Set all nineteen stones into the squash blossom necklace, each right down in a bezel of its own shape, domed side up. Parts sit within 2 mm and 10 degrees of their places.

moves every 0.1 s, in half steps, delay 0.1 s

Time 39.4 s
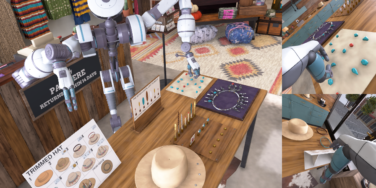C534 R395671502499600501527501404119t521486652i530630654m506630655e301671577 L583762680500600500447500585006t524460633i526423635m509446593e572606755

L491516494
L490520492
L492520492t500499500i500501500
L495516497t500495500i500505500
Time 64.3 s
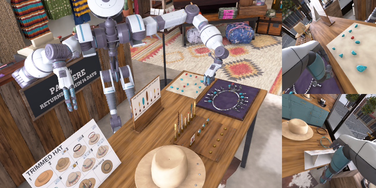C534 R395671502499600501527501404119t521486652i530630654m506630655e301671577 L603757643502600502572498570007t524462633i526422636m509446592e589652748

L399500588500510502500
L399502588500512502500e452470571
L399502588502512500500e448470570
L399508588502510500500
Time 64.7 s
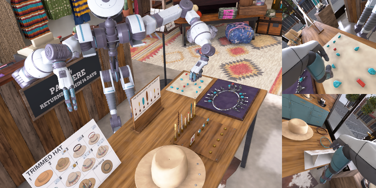C534 R395671502499600501527501404119t521486652i530630654m506630655e301671577 L582757661503600501577497564007t524462633i526422636m509446592e579645764

L402514585502510502500
L421522569502508502500
L447524548502506502500
L474518525502504502500
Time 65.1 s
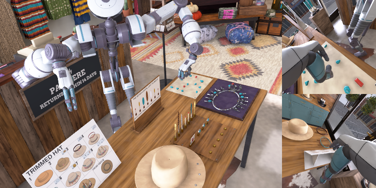C534 R394671502499600501527501404119t521486652i530630654m506630655e301671577 L563760677503600502581496559007t524462633i526422636m509446592e569638775

hold
L498502500
L498500500500500500500
hold
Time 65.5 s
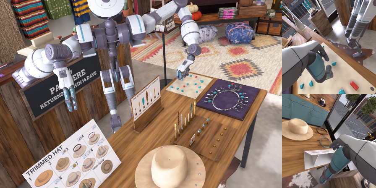C534 R395671502499600501527501404119t521486652i530630654m506630655e301671577 L561762679503600502581497558007t524462633i526422636m509446592e568637776

L500500502
L497508505
L494516511
L492520510
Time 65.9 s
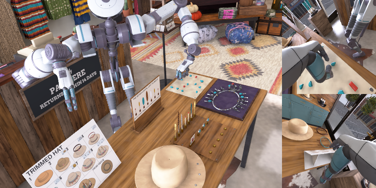C534 R395671502499600501527501404119t521486652i530630654m506630655e301671577 L561763680503600502581497558007t524462633i526422636m509446592e568637776

L494518509t500498500i500502500
L497514503t500495500i501506500
L498510502t500495500
Lt500496500i501506500
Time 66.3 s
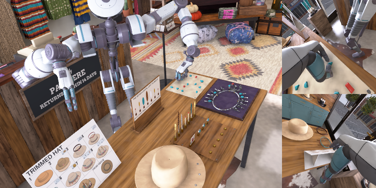C534 R395671502499600501527501404119t521486652i530630654m506630655e301671577 L559766681503600502581497558002t524459633i527426636m509446592e568638775

Lt500497500i500506500
Lt500501499i500502499
Lt501500499i501502498m500500497
L502502500t501499498m500500496
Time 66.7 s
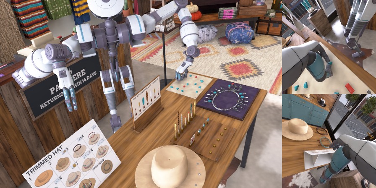C534 R395671502499600501527501404119t521486652i530630654m506630655e301671577 L559767681503600502581496558000t524458634i527429636m509446592e569638775

Lt500496499i500503499
Lt500496499m500500496
hold
L500496500m500500497
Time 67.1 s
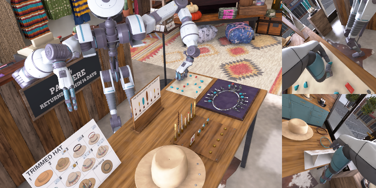C534 R395671502499600501527501404119t521486652i530630654m506630655e301671577 L559767681503600502581497558000t524458633i527430636m509446587e569638775

L500484500
L506468491
L518450473500498500500e494498507
L536454447500496500500e513510488
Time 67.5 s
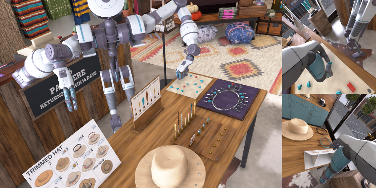C534 R395671502499600501527501404119t521486652i530630654m506630655e301671577 L560762680503600502581496558000t524458634i527429636m509446585e567637776

L554476422500494500500
L564498403502492500500
L570502396500492500500
L567502398500492500500
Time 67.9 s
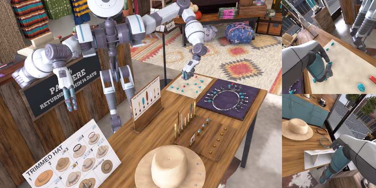C534 R395671502499600501527501404119t521486652i530630654m506630655e301672577 L572757663503600503578496562000t524458634i527429636m509446585e574641769

L565500402498492500500
L565498402498492498500
L567498400498492498500
L567500400498492498500
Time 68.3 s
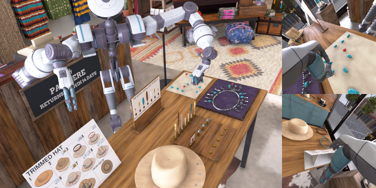C534 R395671502499600501527501404119t521486652i530630654m506630655e301671577 L586757643502600503575497566000t524458634i527429636m509446585e586648753

L567502400498494498500
L569502400500494498500
L567504400500492498500
L558504412498492498500
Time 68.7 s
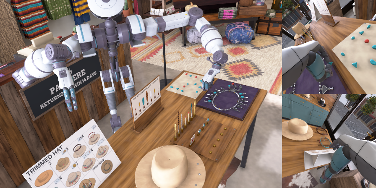C534 R395671502499600501527501404119t521486652i530630654m506630655e301671577 L600757622502600503572497570000t524458634i527429636m509446585e594655736

L543506434498494498500
L527504461
L512502484
hold
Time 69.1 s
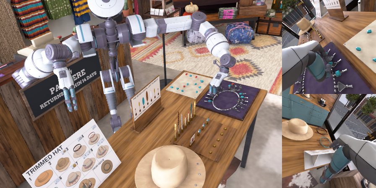C534 R395671502499600501527501404119t521486652i530630654m506630655e301671577 L609758609502600503569496572000t524458634i527429636m509446585e598660722

hold
L500500502
L497504503500500502500
L492512510499500506500
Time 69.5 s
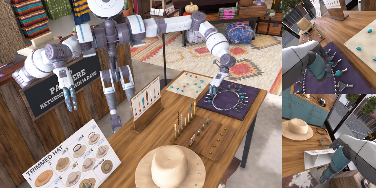C534 R395671502499600501527501404119t521486652i530630654m506630655e301671577 L609758609503600502569496572000t524458634i527429636m509446585e598660722

L491516512499500506500
L494516511499500504500
L495514505499500504500
L498512502
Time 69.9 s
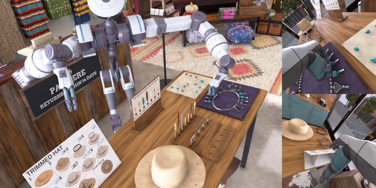C534 R395671502499600501527501404119t521486652i530630654m506630655e301672577 L607761611499600502569499572000t524458634i527429636m509446585e597660723

L500510498
L500508498
L500506500
hold
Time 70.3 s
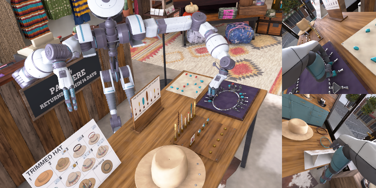C534 R395671502499600501527501404119t521486652i530630654m506630655e301672577 L607763611498600502569500572000t524458634i527429636m509446585e598661722

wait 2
Lt500498499i500501499
L500498500t500499500i500501500
Lt500501500i500499500
hold
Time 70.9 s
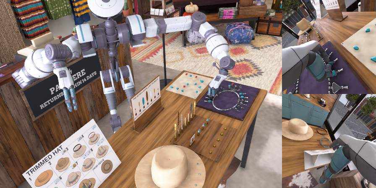C534 R395671502499600501527501404119t521486652i530630654m506630655e301672577 L607763611498600502569500572000t524458634i527429636m509446585e598661722

L500498500t500502500i500498500
L500496500t500503500i499495500m500500503
L500488500t500501500m500500505
L497480503t500499500i500498500m500500506
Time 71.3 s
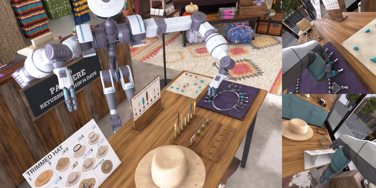C534 R395671502499600501527501404119t521486652i530630654m506630655e301672577 L607763611498600502569500572003t524460634i527427636m509446585e598660722

L486474517500508500500t501501500i500497500m499500505
L470474536500520500500t500502500
L450484561500536500500
Re500498500 L433494582500548500500t500501500e488488545
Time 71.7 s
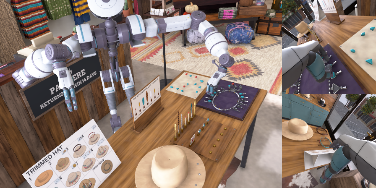C534 R395671502499600501527501404119t521486652i530630654m506630655e301672577 L604758615499600501574500568006t524460634i527423636m508446592e597658726

L425500592500552500500e485488548
L424500594500554502500e486490546
L424502594502554502500
L425502592500554502500
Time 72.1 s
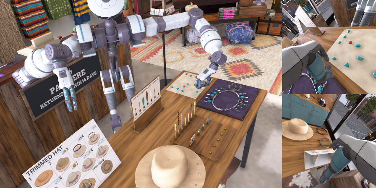C534 R395671502499600501527501404119t521486652i530630654m506630655e301671577 L589757633500600500593500537007t524462634i526422636m508446593e593655736

L422510594502554502500
L427516591502552502500
L441522571502542502500
L458524550502530502500
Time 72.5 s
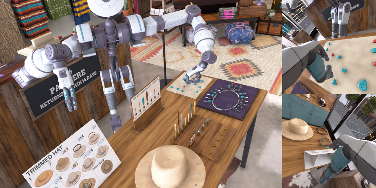C534 R395671502499600501527501404119t521486652i530630654m506630655e301671577 L573759652500600499600500500007t524462634i526422636m508446593e590652744

L478518526502516502500
hold
L500500500502500500500
hold
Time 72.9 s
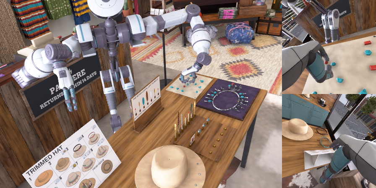C534 R395671502499600501527501404119t521486652i530630654m506630655e301671577 L567762659499600499599501486007t524462634i526422636m508446593e590651745

hold
L500508508
L501516515
L503518515
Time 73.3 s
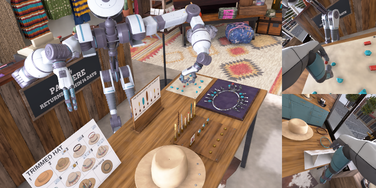C534 R395671502499600501527501404119t521486652i530630654m506630655e301671577 L567762659499600500599501486007t524462634i526422636m508446593e590651745

L502516509t500498500i500503500
L501514504t500494500i500506500
L500510502
Li501506500
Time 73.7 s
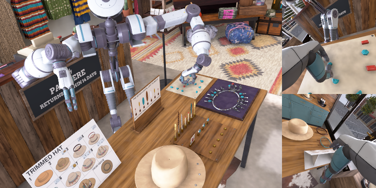C534 R395671502499600501527501404119t521486652i530630654m506630655e301671577 L568766661499600500599501486004t524459634i526425636m508446593e590651745

L500502500t500497500i501506500
Lt500502499i500501499
Lt500500498i500503497m500500499
Lt500499498i500502498m501500496
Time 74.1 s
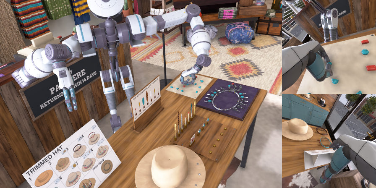C534 R395671502499600501527501404119t521486652i530630654m506630655e301671577 L568766661499600500599501486000t524457634i527429637m508446593e590651745

Lt500497499i500503499
L500498500i500502500m500500496
L500488500m500500497
L502476498m500499497
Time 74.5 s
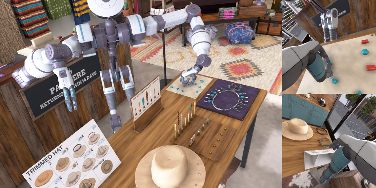C534 R395671502499600501527501404119t521486652i530630654m506630655e301671577 L568767661499600500599501486000t524457633i527429636m509446588e590651745

L519458490500496500500e492500517
L538450478500490500500
L566464459500482500500
L589488448502476500500
